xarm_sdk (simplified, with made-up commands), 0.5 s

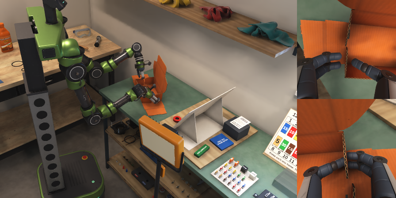R 675 -105 17, 74 -10 -67, -14 -99 0, 0, tips 0 -7 128, 12 7 130, -12 7 130. L 639 124 68, 11 -1 -99, -14 -99 0, 21, tips 0 20 129, 12 -19 131, -12 -19 130. Base. Camera -149 -1681 1315, 35 73 -59, 92 -40 5
right.set_servo_cartesian([675.0, -105.2, 16.9, 180.0, -48.3, -7.8])
right.set_gripper_position(0)
right.move_thumb(0.0, -7.2, 128.0)
right.move_index(11.5, 7.0, 130.1)
right.move_middle(-11.5, 7.4, 129.6)
left.set_servo_cartesian([639.4, 123.5, 67.8, -179.9, -6.5, -8.1])
left.set_gripper_position(143)
left.move_thumb(0.0, 19.6, 129.2)
left.move_index(11.5, -18.8, 130.6)
left.move_middle(-11.5, -18.8, 130.3)
base.move(0.0, 0.0, 0.0)

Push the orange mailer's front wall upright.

right.set_servo_cartesian([671.9, -103.7, 2.8, 180.0, -50.0, -7.6])
right.move_thumb(0.0, 6.1, 117.9)
right.move_index(11.5, -4.3, 122.6)
right.move_middle(-11.5, -4.2, 123.0)
left.set_servo_cartesian([663.8, 236.4, 63.6, -187.4, -6.7, -5.0])
left.move_thumb(0.0, 19.7, 129.1)
left.move_index(11.5, -18.4, 130.6)
left.move_middle(-11.5, -19.0, 130.3)
base.move(0.1, 0.0, 0.0)
